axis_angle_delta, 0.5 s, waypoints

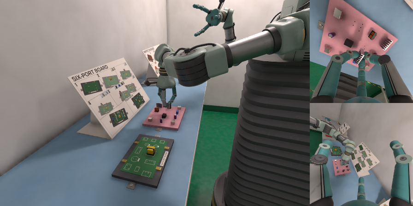R 445 -149 440, 43 90 -7, 90 -43 -6, 142, tips 0 -82 147, 71 41 147, -71 41 147. L 536 152 70, 1 0 -100, 92 -39 1, 9, tips 0 11 146, 13 -8 147, -10 -4 146. Base. Camera 242 839 420, 42 -80 -42, -90 -44 -6

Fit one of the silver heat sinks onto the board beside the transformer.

right position: 0.0 0.1 0.0; rotation: -0.97 0.22 -0.08 0.1; thumb: 0.0 0.0 0.0
left position: -2.7 11.7 1.1; rotation: -0.24 0.97 -0.06 0.2; gripper: 0.0; thumb: 0.0 -0.6 -0.3; index: -0.9 0.6 -0.5; middle: 0.6 0.0 -0.2
base: 0.0 0.0 0.0
